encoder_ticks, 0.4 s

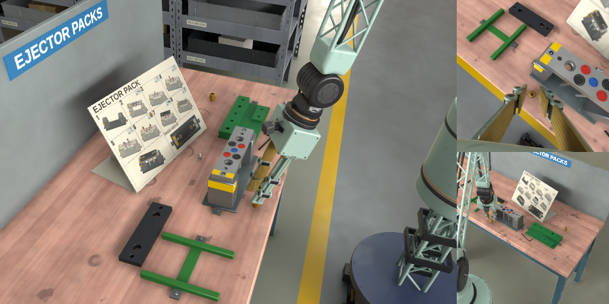R joints 61 45 124 -2 -8 2, 397 -646 64, 17 -29 -94, -87 -49 0, 36. Torso joints 234. Camera 1184 -546 821, -76 -18 -63, -28 96 6
2737,2555,3455,2028,1955,2068,36,234

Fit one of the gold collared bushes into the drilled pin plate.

2737,2573,3454,2031,1937,2066,36,234
